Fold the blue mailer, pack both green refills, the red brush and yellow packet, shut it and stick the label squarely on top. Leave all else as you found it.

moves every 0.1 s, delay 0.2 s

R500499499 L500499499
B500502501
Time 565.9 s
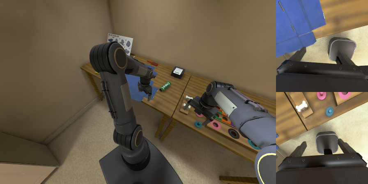C549 R585629314500600500559500419110e561543244 L514647368500600500559500419110e479538318 E554549

B501508503
B502517507
B502525511
R498500500 B503532514
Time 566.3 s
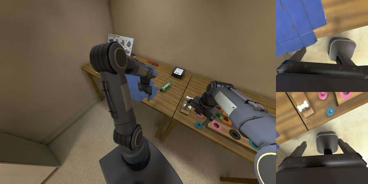C549 R585629314500600500559500419110e561543244 L514646368500600500559500419110e479539318 E554549

B504540517
B504547519
B504553522
B505558525
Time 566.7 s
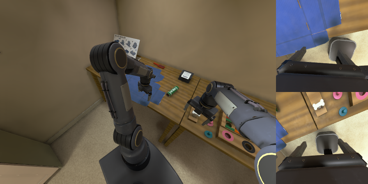C549 R585629314500600500559500419110e562543242 L514647368500600500559500419110e480539316 E554549

B505562527
B505565527
B506568528
B506570530
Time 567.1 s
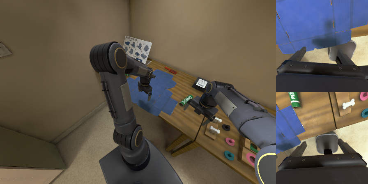C549 R585629314500600500559500419110e563543241 L514647368500600500559500419110e481539315 E554549

B506570530
B505571530
B505569529
B505566528
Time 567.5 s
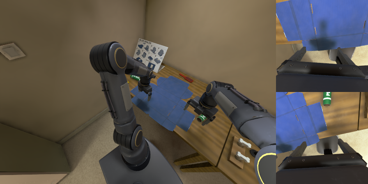C549 R585629314500600500559500419110e563543240 L514647368500600500559500419110e481539315 E554549

B506563527
B505558525
B505554523
B504548520
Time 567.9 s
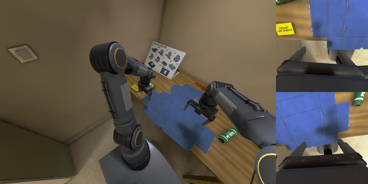C549 R585629313500600500559500419110e563543240 L514647367500600500559500419110e481538315 E554549

B503541517
B503534515
B503527512
B502518508
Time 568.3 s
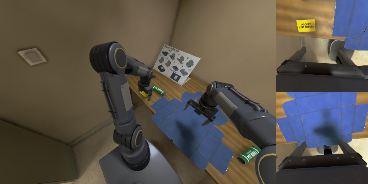C549 R585629313500600500559500419110e562543242 L514647367500600500559500419110e480538316 E554549

B501510504
hold
hold
hold
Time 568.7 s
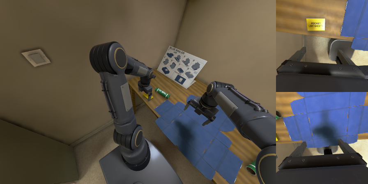C549 R586629313500600500559500419110e562543243 L514647367500600500559500419110e479538317 E554549

hold
E499500
E485501
R500499498 E458503
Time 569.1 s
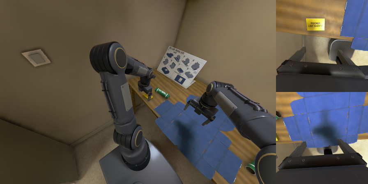C549 R585629314500600500559500419110e561543244 L514647368500600500559500419110e479539318 E554549

E424506
E393509
E372510
E366510
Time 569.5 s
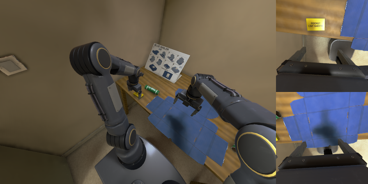C550 R567629329500600500574500432110e557542256 L486646367500600500574500433110e462538312 E543550

E374510
E397508
L501499499 E430506
hold
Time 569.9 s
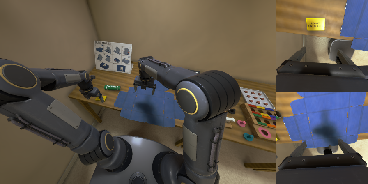C552 R505628349500600500598500482110e535541282 L416646339500600500598500482110e425537279 E510552

hold
hold
hold
hold
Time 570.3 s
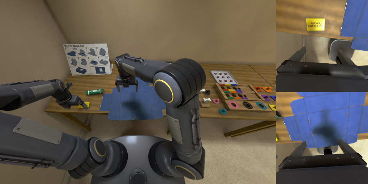C553 R484628348500600500600500500110e526541288 L398645322500600500600500500110e417537264 E500553

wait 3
R501499499 L501498499
Re501505499 Le502504497
Re502508498 Le503508495
R501498499e502510498 Le503510493
Re502511498 Le503510493
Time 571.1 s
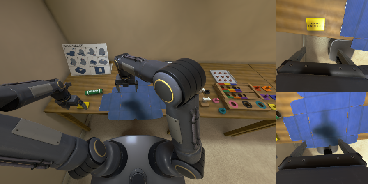C553 R483627348500600500600500500110e526540288 L398644322500600500600500500110e418536263 E500553

Re503513498 Le504513492
Re503515497 Le504515492
Re503516497 L501498499e505516491
Re502518498 Le505517491
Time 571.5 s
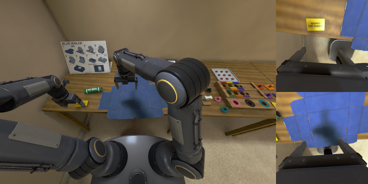C553 R483620348500600500600500500110e527539286 L398638322500600500600500500110e419535260 E500553

Re502519498 Le504518491
Re502519498 Le504519492
Re502519498 Le504518493
Re502519499 Le503519493
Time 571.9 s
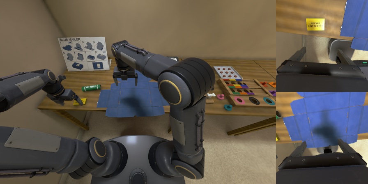C553 R483611348500600500600500500110e528538285 L398629322500600500600500500110e421534256 E500553

Re501520499 Le503520493
Re500520500 Le503519494
Re500520500 Le502519495
Re500520500 Le502519495
